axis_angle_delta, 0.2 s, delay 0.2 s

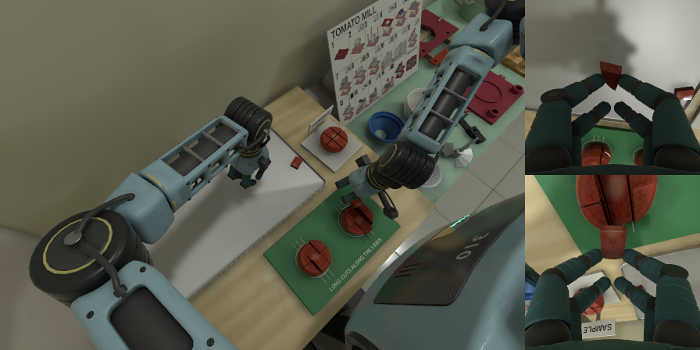R 273 -134 936, 21 -4 -98, 18 98 -1, 20, tips 19 -18 131, 19 18 131, -19 10 129, -19 -10 129. L 444 60 949, 0 0 -100, 26 -97 0, 13, tips 18 13 131, 19 -16 132, -19 -10 130, -19 10 130. Base. Camera 198 206 1554, 34 -26 -90, -57 -82 2

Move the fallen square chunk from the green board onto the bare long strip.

right position: -0.9 1.9 -0.3; rotation: -0.01 -0.04 1.00 14.0; gripper: 0.5; thumb: 0.0 0.3 -0.1; index: 0.0 -0.6 -0.2; middle: 0.0 0.0 0.0; ring: 0.0 0.0 0.0
left position: 0.0 0.0 0.0; gripper: 0.0; thumb: 0.0 -0.4 -0.1; index: 0.0 0.7 -0.2; middle: 0.0 0.0 0.0; ring: 0.0 0.0 0.0
base: 0.0 0.0 0.0
